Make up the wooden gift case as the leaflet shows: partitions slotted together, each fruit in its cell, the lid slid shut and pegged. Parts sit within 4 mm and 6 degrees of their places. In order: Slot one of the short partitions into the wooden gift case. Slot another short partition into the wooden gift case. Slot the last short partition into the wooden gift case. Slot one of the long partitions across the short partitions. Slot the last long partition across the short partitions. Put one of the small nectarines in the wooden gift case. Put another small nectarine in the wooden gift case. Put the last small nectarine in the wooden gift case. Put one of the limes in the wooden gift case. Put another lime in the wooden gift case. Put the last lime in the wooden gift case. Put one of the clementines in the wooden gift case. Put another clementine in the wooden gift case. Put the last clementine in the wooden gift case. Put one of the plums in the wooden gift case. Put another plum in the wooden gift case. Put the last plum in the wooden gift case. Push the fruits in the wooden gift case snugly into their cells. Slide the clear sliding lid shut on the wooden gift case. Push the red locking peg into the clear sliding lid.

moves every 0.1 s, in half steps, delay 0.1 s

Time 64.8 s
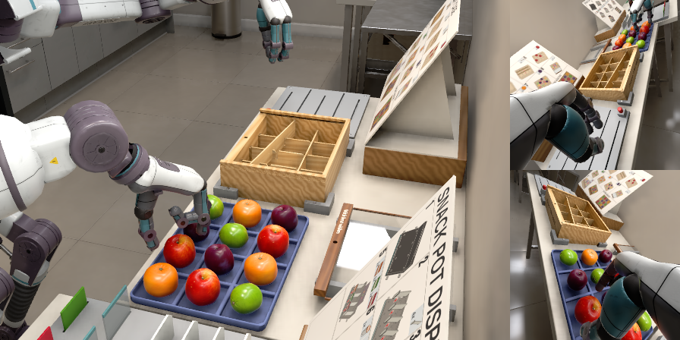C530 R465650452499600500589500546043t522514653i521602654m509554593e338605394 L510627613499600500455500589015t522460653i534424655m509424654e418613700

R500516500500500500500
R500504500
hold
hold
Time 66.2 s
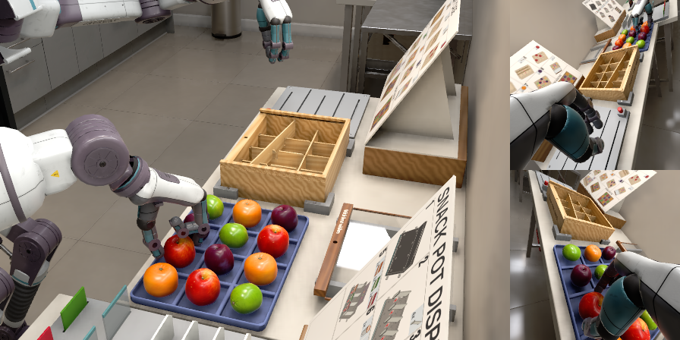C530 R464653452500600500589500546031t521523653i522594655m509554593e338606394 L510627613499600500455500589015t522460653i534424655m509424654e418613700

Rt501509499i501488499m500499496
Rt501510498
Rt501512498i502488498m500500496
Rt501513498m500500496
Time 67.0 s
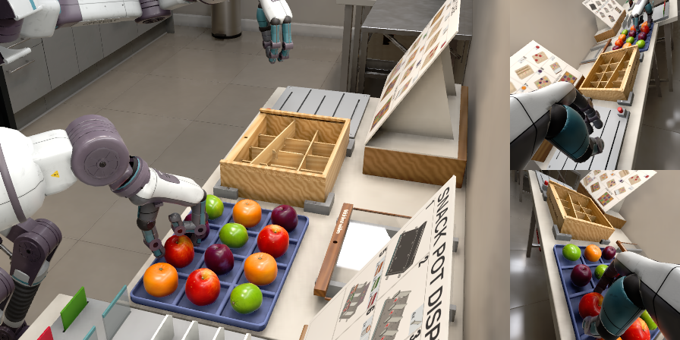C530 R464654452500600500589500546027t522525653i522590654m509554584e338606394 L510627613499600500455500589015t522460653i534424655m509424654e418613700

Rm500500496
R500498500
R500488500
R500476500m500502499e504484500
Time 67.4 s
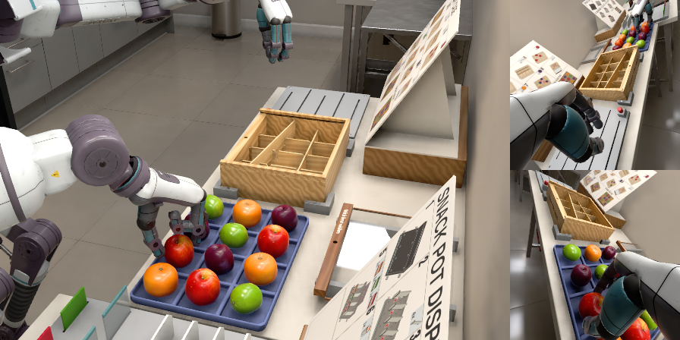C530 R464653452500600500589500546027t522525653i522590654m509554580e338606394 L510627613499600500455500589015t522460653i534424655m509424654e418613700

R500464500
R502452502
R504430506
R511414515
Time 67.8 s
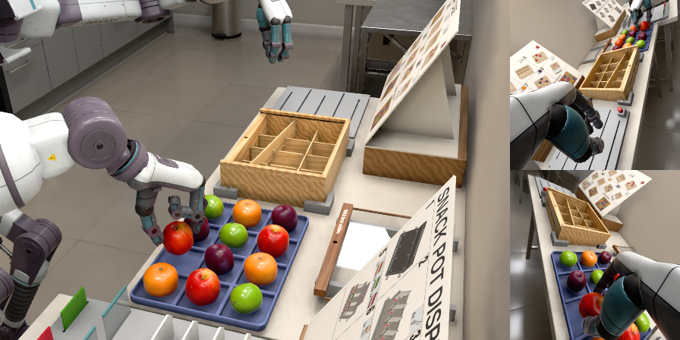C530 R464645452500600500589500546028t522525653i522590654m509556579e338603394 L510627613499600500455500589015t522460653i534424655m509424654e418613700

R529428542e547472513
R547454571e576478525
R562480588e588488532
R566496595e588494536
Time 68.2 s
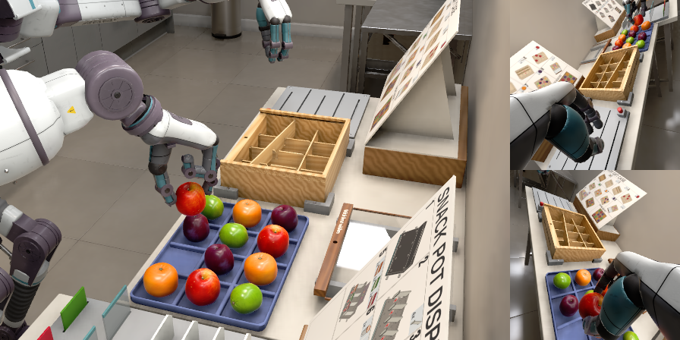C530 R472632463500600500589500546028t522525653i522590654m509556579e348598397 L510626613499600500455500589015t522460653i534424655m509424654e418613700

R564500595e589496542
R562498594e587494546
R562500594e585494550
R564500595e586496556
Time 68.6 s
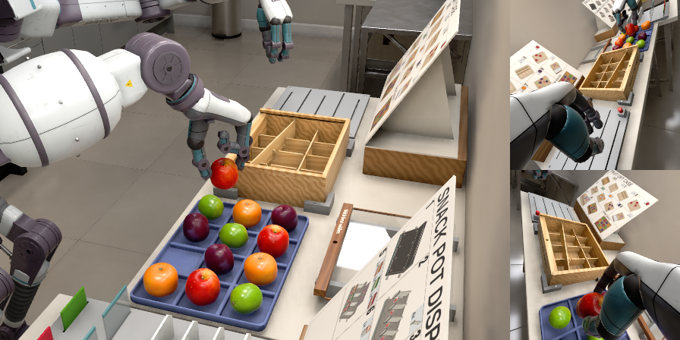C530 R485632482499600500589501546028t522525653i522590654m509556579e367597406 L510627613499600500455500589015t522460653i534424655m509424654e418613699

R564500595e584496560
R564500595e578494561
R564498595e578494567
R564498593e575494571
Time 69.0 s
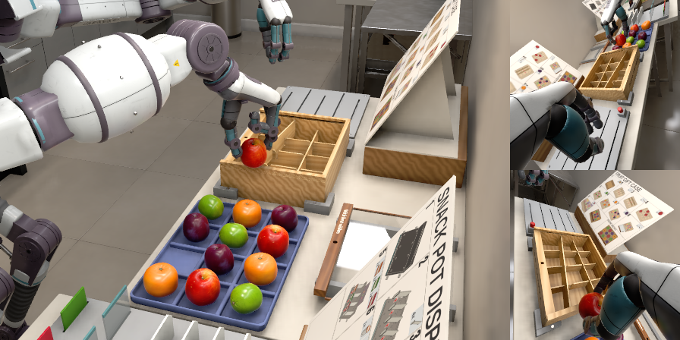C530 R498632503499600500589501546028t522525653i522590654m509556579e385596418 L510627613499600500455500589015t522460653i534424655m509424654e418613699

R562502590e567496571
R558502586e563494572
R546500567
R531498546
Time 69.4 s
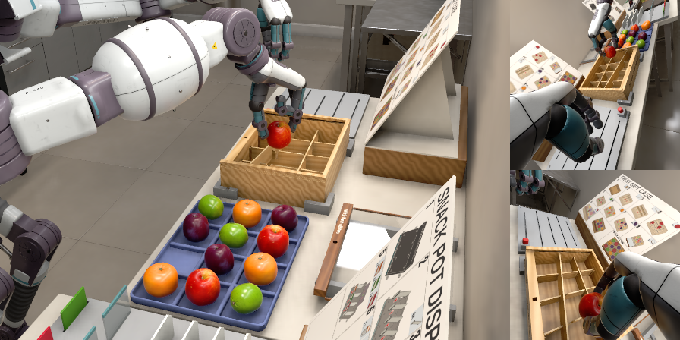C530 R511632521499600500589501546028t522525653i522590654m509556579e400594434 L510627613499600500455500589015t522460653i534424655m509424654e418613700

R515498521
hold
R500500498
hold
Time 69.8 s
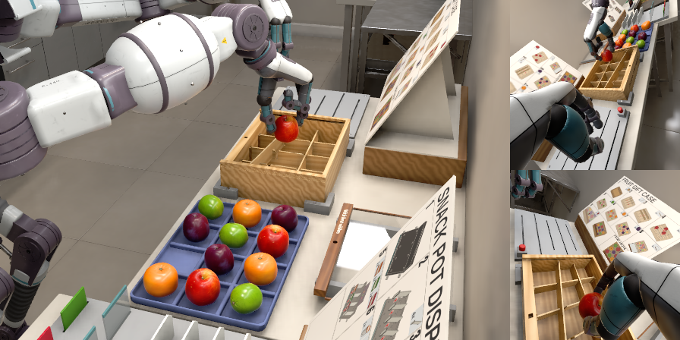C530 R514632525500600500589500546028t522525653i522590654m509556579e404594440 L510627613499600500455500589015t522460653i534424655m509424654e418613700

R500504500
R502518500
R504534498
R504546498
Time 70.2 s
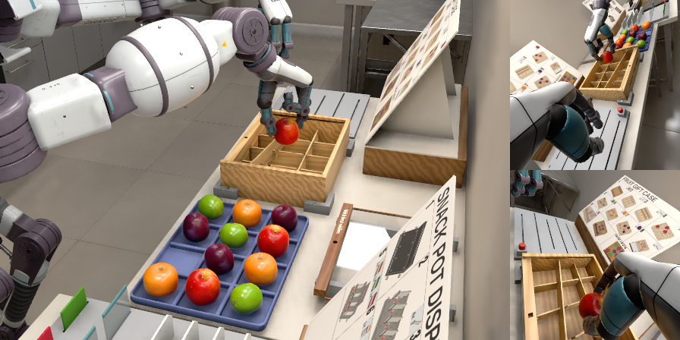C530 R514634526500600500589500546028t522525653i522590654m509556579e404595440 L510627613499600500455500589015t522460653i534424655m509424654e418613700

R502550498e496520496
R500546498
R500540498
R500532500
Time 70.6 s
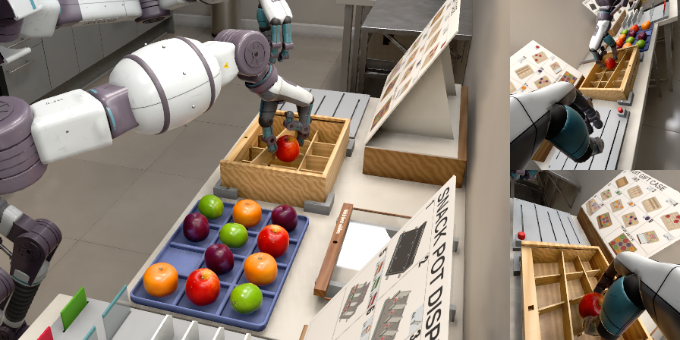C530 R515644525500600500589500546028t522525653i522590654m509556579e404600439 L510627613499600500455500589015t522460653i534424655m509424654e418613700

R500526500t502512498i501489498m500500499
R500516500
hold
hold
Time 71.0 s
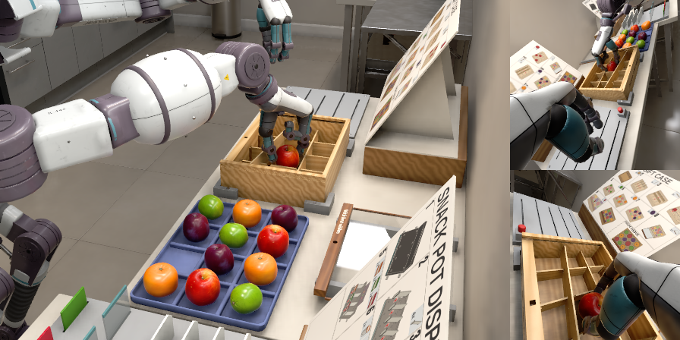C530 R515649525500600500589500546028t522525653i522590654m509556578e404603439 L510627613499600500455500589015t522460653i534424655m509424654e418613700

hold
Rt498492500i499505500
Rt498490500
Rt498490500
Rt499496500i501505500
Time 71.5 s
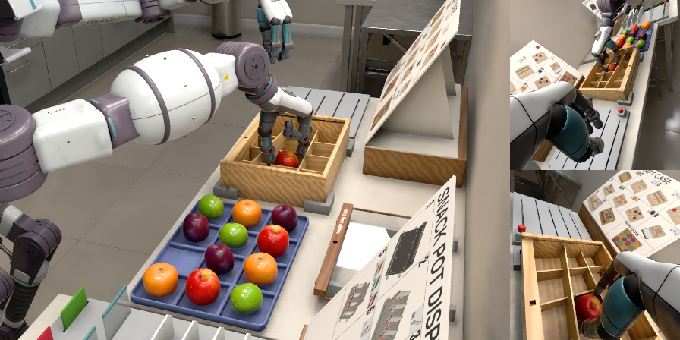C530 R515649525500600500589500546036t521518653i522593654m509556578e404603439 L510627613499600500455500589015t522460653i534424655m509424654e418613700

Rt500502500i502505500
Rt500504500
Rt501504500i502504500
Ri501502501
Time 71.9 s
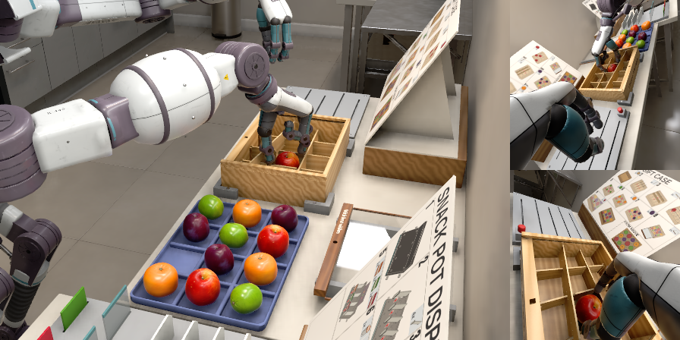C530 R515649525500600500589500546038t521518653i523597654m509556578e404603439 L510627613499600500455500589015t522460653i534424655m509424654e418613700

Ri500499501
Rt500501500i498496500
Ri498494500
Ri499493499
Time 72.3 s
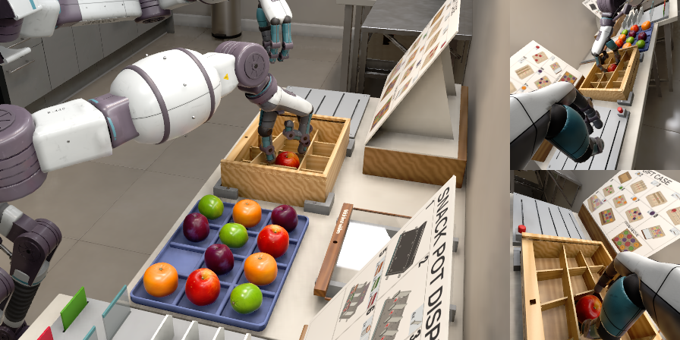C530 R515648525500600500589500546036t521520653i523597655m509556578e404603439 L510627613499600500455500589015t522460653i534424655m509424654e418613700

hold
R500492500i499502500m500499511
R500466500
R499442490e496466494
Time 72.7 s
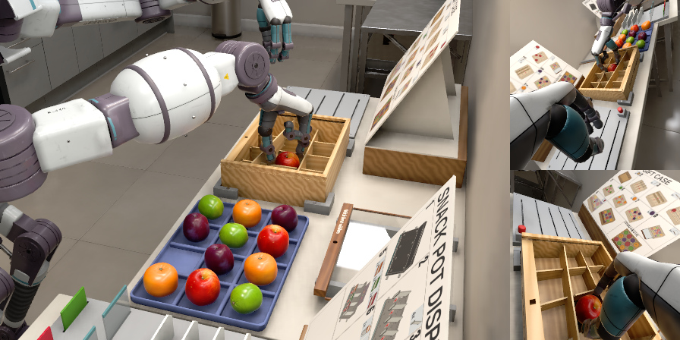C530 R515647525500600500589500546033t521520653i522593654m509554584e404603439 L510627613499600500455500589015t522460653i534424655m509424654e418613700

R496428468500498500500m500500506
R492438439500494500500
R488468409500490500500
R485494391500490500500e455506447
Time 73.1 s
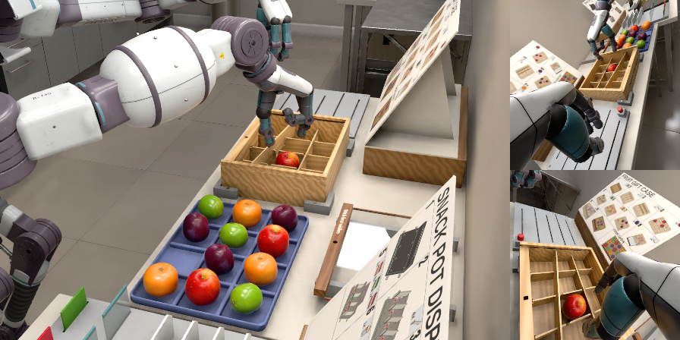C530 R513634517500600500587500549034t521520653i521596655m509554592e402597436 L510627613499600500455500589015t522460653i534424655m509424654e418613700

R486502385500490502500e451504447
R484500387500490502500
R484500387500488502500
R484500387500488500500
